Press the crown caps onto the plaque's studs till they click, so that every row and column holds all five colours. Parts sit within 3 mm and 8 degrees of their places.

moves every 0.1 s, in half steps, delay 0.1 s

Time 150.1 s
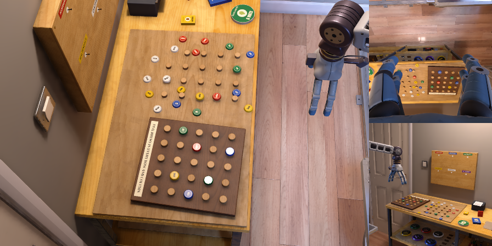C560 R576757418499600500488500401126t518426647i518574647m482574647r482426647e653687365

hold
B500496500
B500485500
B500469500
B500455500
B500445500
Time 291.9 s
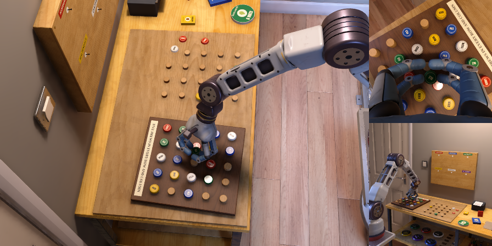C560 R487822400469587461423500563004t518484627i518505624m482520631r482480631e583711421

R493510475
R499514491
R499512498
R499508502
hold
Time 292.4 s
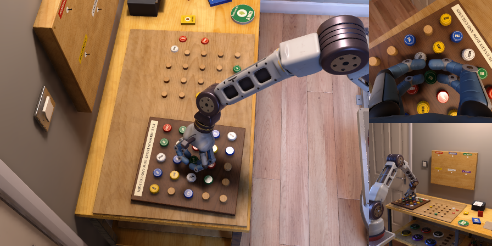C560 R486825395468587461423500563004t518484627i518505624m482520631r482480631e581713418

hold
hold
R500512500i500501501m500485492r500515492
R501520502t500499502i500506504m500490496r500510496
R501524502t500498503i500511506m500496499r500505499
R500516500t500498504i500512506m500498500r500502500
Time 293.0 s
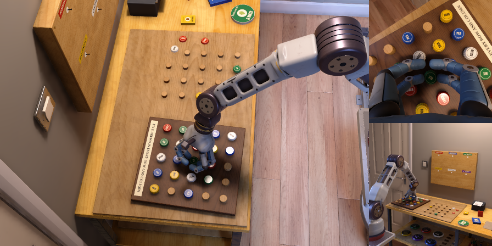C560 R486828396468587461423500563008t518484628i518508626m482520631r482480631e580714418

R500510500r500503499
R500506500t500499501m500497499
Ri500502500
Rm500496499r500504499
Rt500498500i500502500m500498499r500502499
Rt500495500i500505500m500501499r500499499
R500498500r500498499
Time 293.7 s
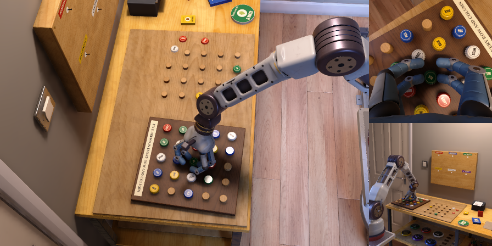C560 R486829396468587461423500563021t518481631i518518631m482521631r482480631e579715419

R500490500m500502499
R498482499m500502500r500498500
R499486498
R501494498
hold
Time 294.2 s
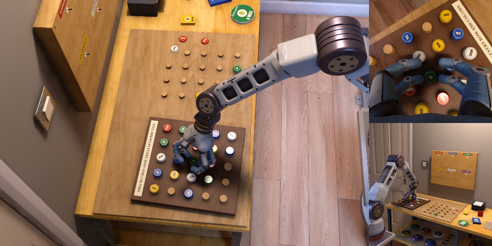C560 R486827396468586461423500563030t518477631i518523631m482523630r482477630e580714418

hold
R499498502t500503500i500498500m500499501r500501501
Rt500506500i500495500m500496501r500504501
R498496501i500495500m500495500
Rt500504500i500495500m500495500r500505500
R500502500t500502500i500495500m500495500r500506500
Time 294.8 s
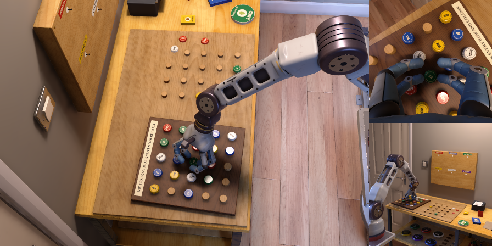C560 R486826396468586461423500563022t518482631i518519631m482520631r482480631e580714419

R500506500t500502500i500495500m500495500
R500510500t500502500i500495500m500495500r500505500
R500516500t500503500i500495500m500495500r500505500
R500532500t500504500i500495500m500495500r500505500
R502548499t500504500i500495500m500495501r500505501
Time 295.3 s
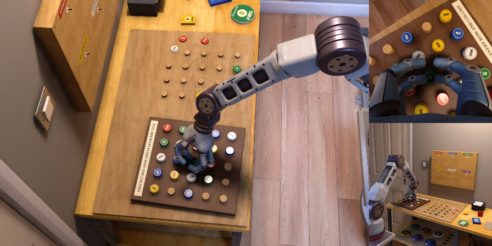C560 R486827396468586461423500563012t518485631i518513631m482513630r482487630e579715419

R502548499t500504500i500495500m500497502r500503502
Rt500504500i500495500r500503503
Rt500504500i500496500r500502503
Rt500504500m500498503r500502503
R505540497t500496500i500507500m500502504r500500504
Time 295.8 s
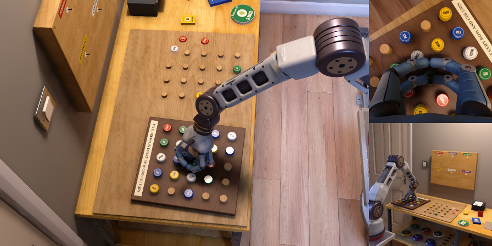C560 R485829396468587463423499564000t518491631i518506631m482511628r482487627e578715418

R505516497t500492500i500510499m500506504r500497504
R506490502496498501500t500489499i500513499m500511504r500492505
R510478516495490503500t500489500i500513500m500517504r500486505
R517472532497482503500t500489500i500513500m500519502r500482503
R527478554498474501500t500489500i500512500m500512500r500487500
